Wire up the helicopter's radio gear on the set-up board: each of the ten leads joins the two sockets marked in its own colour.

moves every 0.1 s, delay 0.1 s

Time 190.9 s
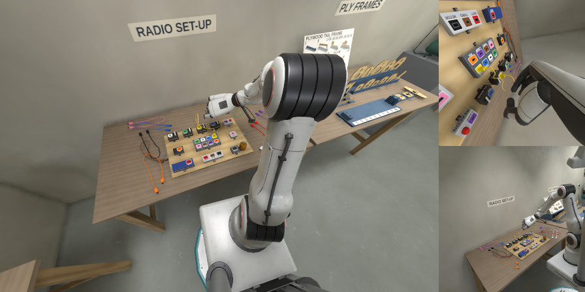C554 R493645417477574563406500465008t524546655i525588657m509562605r486557594l470555585e533535308

B514436500
B513439500
B512442500
B511448500
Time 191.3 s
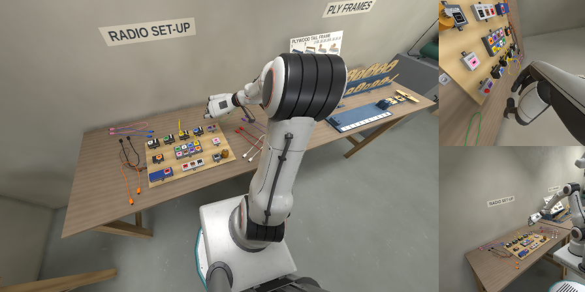C554 R493645417477575562406500465008t524546655i525588657m509562605r486557594l470555585e536535309

B510455500
R499499499 B509464500
B506473500
B504484500
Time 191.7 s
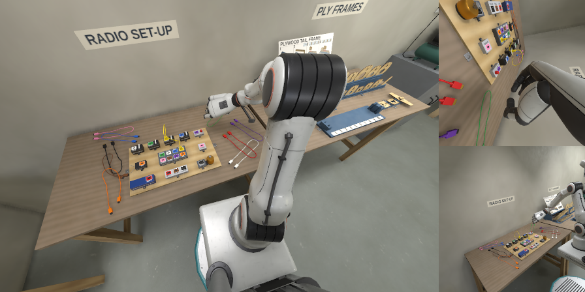C554 R492645417476575562406500465008t524546655i525588657m509562605r486557594l470555585e534535309

hold
hold
hold
hold
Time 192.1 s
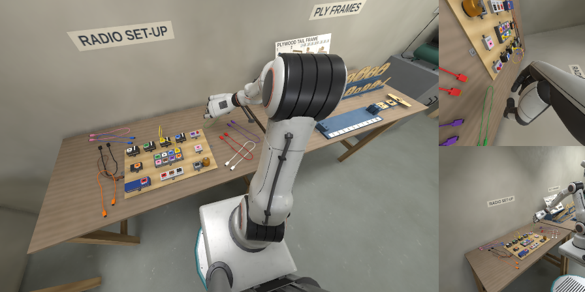C554 R493645417477575562406500465008t524546655i525588657m509562605r486557594l470555585e533535308

hold
R501499502498507501500
R501498505495515502500
R501497508493523503500
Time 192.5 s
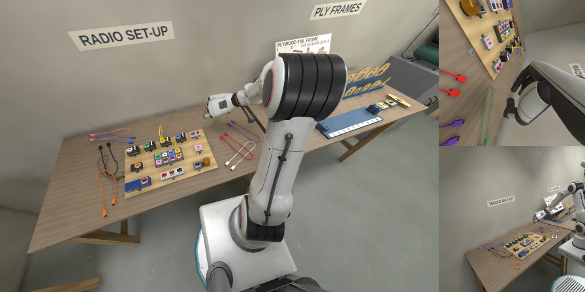C554 R493645418481576562404498472008t524546655i525588657m509562605r486557594l470555585e532534307

R502497509492529504500
R502496511492531505500
R503496511492532506500
R503496512493531506500
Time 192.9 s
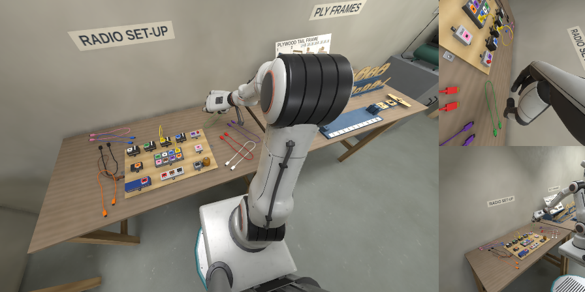C554 R495645423501583555402491516008t524546655i525588657m509562605r486557594l470555585e530532302

R504496512494531507500
R504496513495532508500
R505496514496532509500
R505496513497531509500
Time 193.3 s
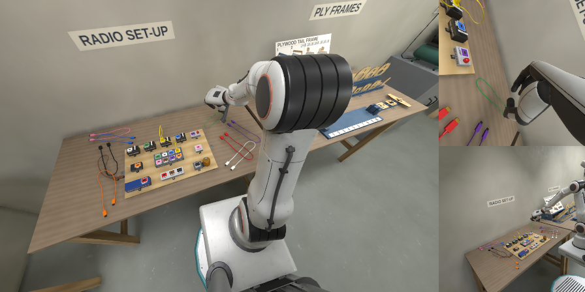C554 R497644428514590542422484561008t524546655i525588657m509562605r486557594l470555585e528532300

R506496513497531509500
R506495513497532509500
R506494514498532510500
R506494514500531510500
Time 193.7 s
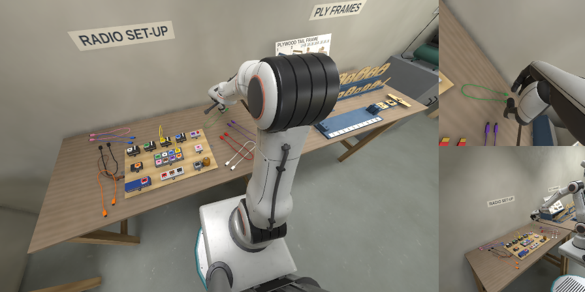C554 R499645433517594529457481588008t524546655i525588657m509562605r486557594l470555585e525533302

R507495514501532509500
R507497513501532509500
R507498513502532510500
R507499512502531509500
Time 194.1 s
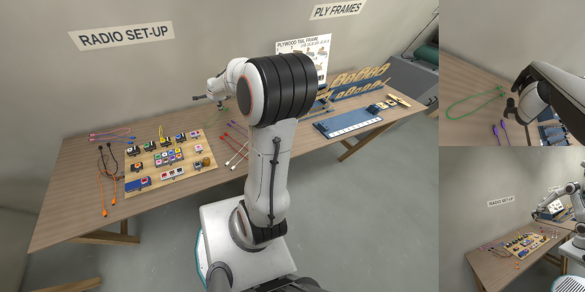C554 R502643439513597520512479597008t524546655i525588657m509562605r486557594l470555585e521536309

R507500512503531509500
R506500511504532509500
R506501510504532509500
R506502510504532509500
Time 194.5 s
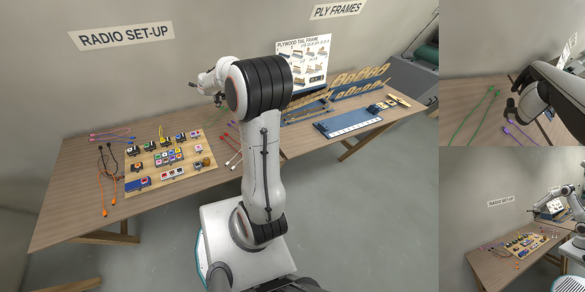C554 R505644444507598519559481579008t524546655i525588657m509562605r486557594l470555585e516541318

R506503509505531509500
R506504509505531508500
R507505509505531508500
R506506509506531508500
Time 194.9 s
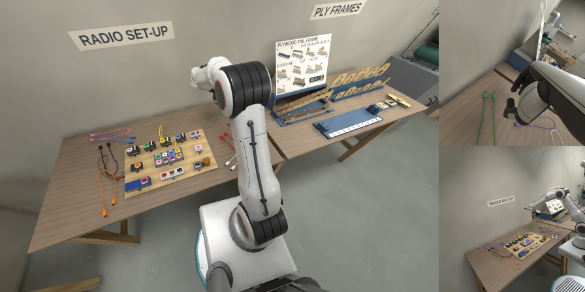C554 R507645449503597523590487541008t524546655i525588657m509562605r486557594l470555585e511549328

R506508508506531508500
R505510507506531508500
R505512507506531508500
R505515507506529507500
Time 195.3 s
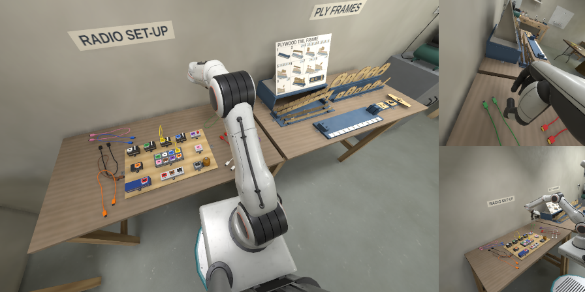C554 R509649453504595531600498493008t524546655i525588657m509562605r486557594l470555585e508561339

R505518507505527506500
R504524506504522505500
R503529505502515503500
R502528503500507501500
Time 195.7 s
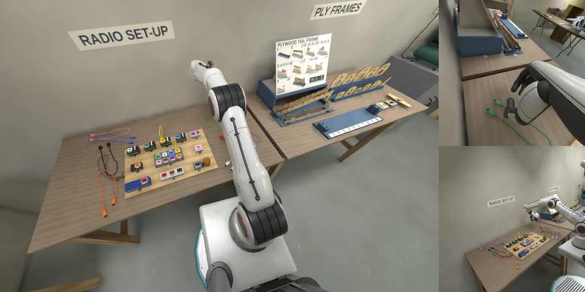C554 R510657456508593535591508459008t524546655i525588657m509562605r486557594l470555585e506572347

R501523501499502500500
R501512500
hold
hold
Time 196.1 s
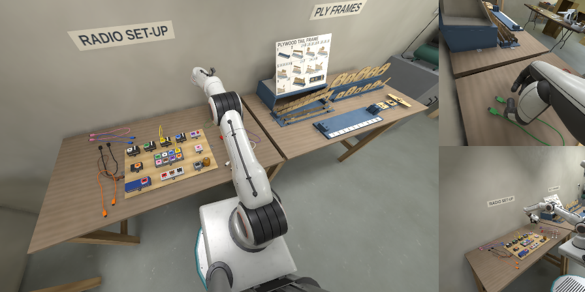C554 R511667457510594534588508453008t524546655i525588657m509562605r486557594l470555585e506581351

hold
hold
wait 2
R500499498
hold
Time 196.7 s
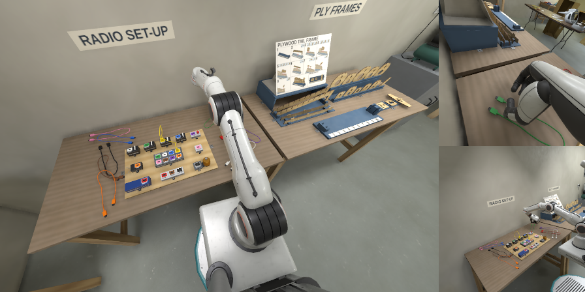C554 R511667457510594534588508453008t524546655i525588657m509562605r486557594l470555585e506581351

hold
hold
R503504508500498500500
R505509515500497500500
R505515515500497500500
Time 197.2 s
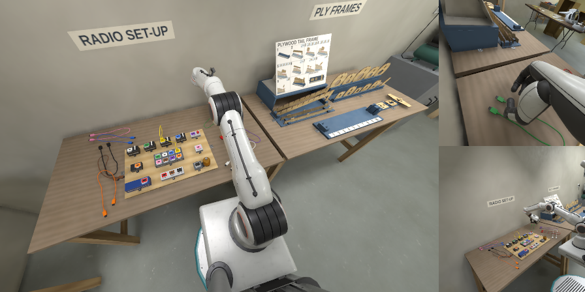C554 R511668459509594534589508455008t524546655i525588657m509562605r486557594l470555585e506585353

R503516511500497500500
R501516506
R501515503
R501513501
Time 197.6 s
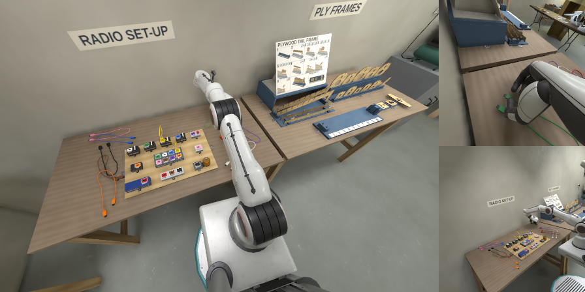C554 R512676463508594533590507457008t524546655i525588657m509562605r486557594l470555585e506592356

R501509500
R500505499
Rt500499500
hold
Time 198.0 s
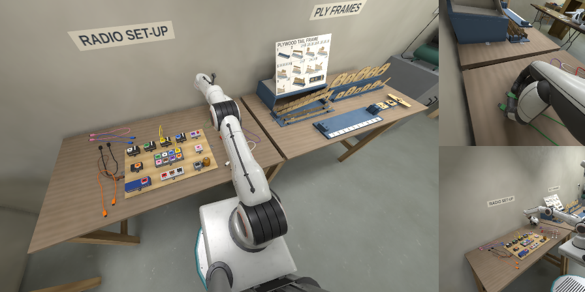C554 R512678464508594534590508458007t525547654i525588656m509562605r486557594l470555585e506593356

hold
Rt499504501i500496501
hold
Ri500496501
Rt500503500i500495500
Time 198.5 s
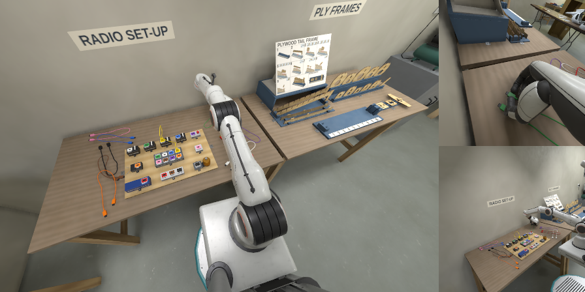C554 R512678464508594534590508458002t524550655i526584656m509562605r486557594l470555585e506593356

Rt500503500
Rt500499500i500499500
Rt500501499i500498499m500500499r500500498l500500499
Rt500502498m500500496r500500496l500501497
